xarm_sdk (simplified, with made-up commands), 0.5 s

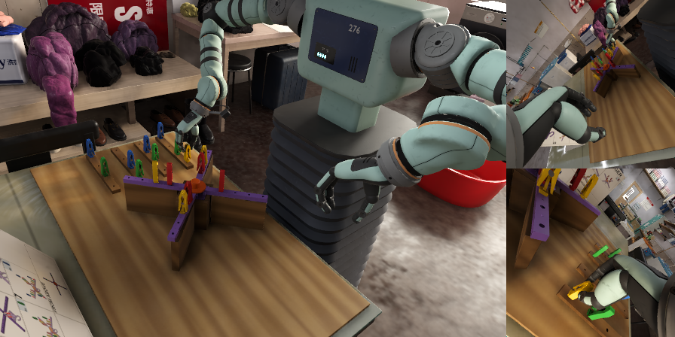R 312 -316 78, 0 0 -100, 100 0 0, 6, tips 13 26 104, 14 51 105, 6 37 59. L 417 336 341, 0 -1 -100, -34 94 -1, 31, tips 12 -18 104, 18 -61 105, 4 -62 105. Base. Camera 831 577 703, -56 -62 -55, -78 62 9
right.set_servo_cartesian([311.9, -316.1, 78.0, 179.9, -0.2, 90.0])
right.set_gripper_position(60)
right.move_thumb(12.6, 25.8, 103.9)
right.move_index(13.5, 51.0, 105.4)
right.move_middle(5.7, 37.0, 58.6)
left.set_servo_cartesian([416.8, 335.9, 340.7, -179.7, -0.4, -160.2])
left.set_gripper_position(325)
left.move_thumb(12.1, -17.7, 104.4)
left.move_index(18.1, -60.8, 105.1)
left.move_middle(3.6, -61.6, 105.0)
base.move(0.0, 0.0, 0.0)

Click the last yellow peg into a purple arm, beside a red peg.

right.set_servo_cartesian([333.3, -282.2, 156.8, 179.8, 0.1, 95.4])
right.set_gripper_position(0)
right.move_thumb(13.3, 32.4, 102.6)
right.move_index(14.3, 43.9, 103.4)
right.move_middle(5.7, 37.1, 54.9)
left.set_servo_cartesian([416.7, 335.9, 340.6, -179.7, -0.4, -160.2])
left.move_thumb(12.2, -17.5, 104.5)
left.move_index(18.1, -60.1, 105.1)
left.move_middle(3.6, -61.7, 105.0)
